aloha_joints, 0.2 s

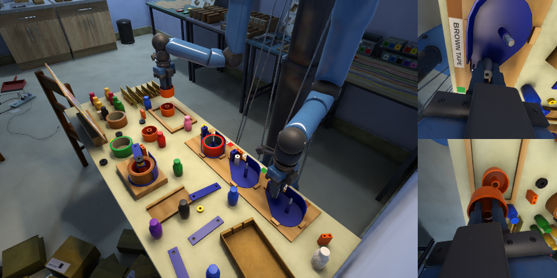R joints 35 -3 113 -1 -109 -136, 348 -407 120, 0 -1 -100, 98 19 0, 20. L joints 16 -12 107 0 -95 71, 347 291 39, 0 0 -100, 100 -6 0, 17. Torso joints 780. Base. Camera 829 532 694, -47 -59 -66, -78 62 0
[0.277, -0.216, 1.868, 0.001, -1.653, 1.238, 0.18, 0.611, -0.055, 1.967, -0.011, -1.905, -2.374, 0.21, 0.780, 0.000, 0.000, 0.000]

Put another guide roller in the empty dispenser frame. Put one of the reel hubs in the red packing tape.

[0.278, -0.215, 1.865, 0.000, -1.653, 1.238, 0.00, 0.472, -0.121, 2.042, -0.003, -1.920, -2.211, 0.00, 0.779, 0.000, 0.000, 0.000]
